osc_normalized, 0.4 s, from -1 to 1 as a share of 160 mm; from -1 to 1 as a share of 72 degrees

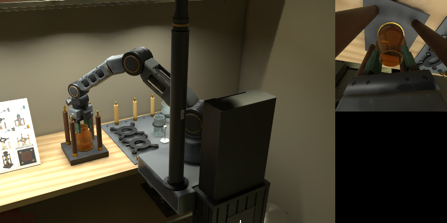R 518 305 135, 1 0 -100, 40 -92 0, 49. Base. Camera -929 735 880, 78 -47 -41, -51 -86 2

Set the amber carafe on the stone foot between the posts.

[0.000, 0.000, 0.000, 0.000, 0.000, 0.000, -0.40, 0.000, 0.000, 0.000]
